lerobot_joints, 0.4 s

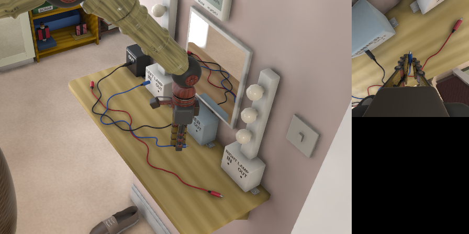R joints 32 38 32 70 0 39 15, 595 -355 985, 1 -1 -100, -73 -68 0, 11. Torso joints 412. Base. Camera -221 -862 1990, 61 40 -68, 60 -80 8
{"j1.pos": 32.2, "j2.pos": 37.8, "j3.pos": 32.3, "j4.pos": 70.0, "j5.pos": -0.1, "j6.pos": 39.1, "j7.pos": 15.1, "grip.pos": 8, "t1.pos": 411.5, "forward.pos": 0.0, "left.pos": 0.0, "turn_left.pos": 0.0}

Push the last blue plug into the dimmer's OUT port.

{"j1.pos": 29.5, "j2.pos": 42.2, "j3.pos": 30.1, "j4.pos": 65.2, "j5.pos": 0.4, "j6.pos": 41.8, "j7.pos": 0.7, "grip.pos": 0, "t1.pos": 411.6, "forward.pos": 0.1, "left.pos": -0.1, "turn_left.pos": 0.0}
